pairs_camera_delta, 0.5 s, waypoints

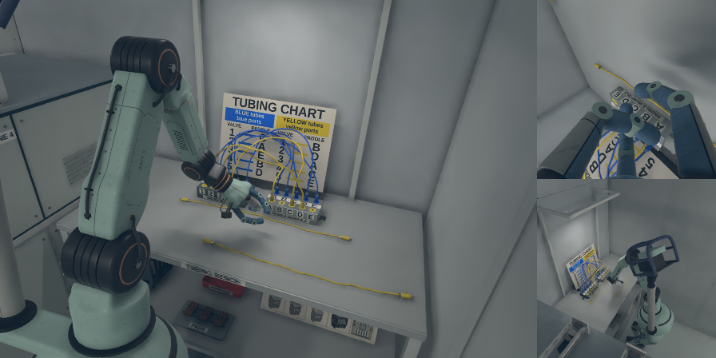R -13 109 1067, 72 60 34, -46 5 89, 29, tips 0 29 102, 17 10 146, -16 9 147. Base. Camera 712, 4 -87 -49

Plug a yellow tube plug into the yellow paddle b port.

position x=+137 y=+17 z=+11 rotation rx=-28.9 ry=-21.2 rz=-11.8 grip=-1 thumb thumb_x=+0 thumb_y=+0 thumb_z=+0 middle middle_x=+0 middle_y=+0 middle_z=+0 | base forward=+0 left=+0 turn_left=+0.0
